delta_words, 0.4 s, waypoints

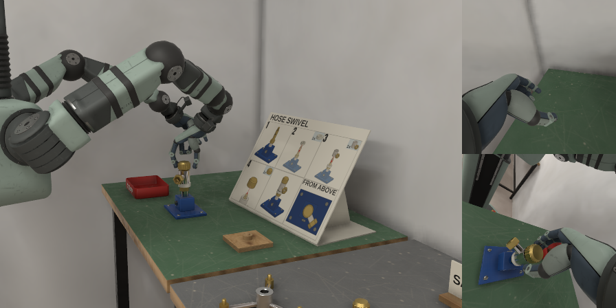R -125 304 1349, 0 100 0, -95 0 30, 41, tips 12 13 105, 20 66 105, 5 66 105, -8 34 55. L -96 289 1655, 55 82 -17, -28 0 -96, 33, tips 13 -7 105, 12 -70 105, 5 -36 62, -9 -34 55. Base. Camera 442, 0 20 98, 100 -1 0

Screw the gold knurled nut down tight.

R left 1 ccw 52 open 1t500500500i500499500r500500500 L right 0 open 1t500501500i501500500m500500500r500500500
